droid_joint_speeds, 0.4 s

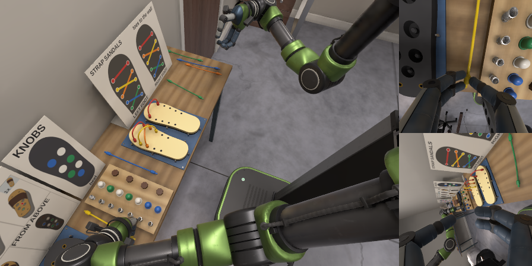R joints 42 0 102 106 -101 107, 469 -267 1100, 39 80 -45, -23 -39 -89, 29, tips 0 -24 130, 12 23 130, -12 23 131. L joints 32 16 75 36 -110 65, 494 402 872, 0 0 -100, -1 -100 0, 5, tips 0 15 145, 12 -7 147, -12 -7 146. Torso joints 737. Base. Camera 304 363 1586, 16 -46 -87, -93 -37 3

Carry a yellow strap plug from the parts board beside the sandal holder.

[0.00, 0.00, 0.00, 0.00, 0.00, 0.00, 0.77, 0.000, 0.000, 0.000, 0.000, 0.000, 0.000, 0.000, 0.000, 0.000, 0.12, -0.55, 1.09, 0.32, -0.06, -0.04, 1.00, 0.000, 0.000, 0.000, 0.000, 0.000, 0.000, 0.000, 0.000, 0.000, 0.000, 0.000, 0.000, 0.000]
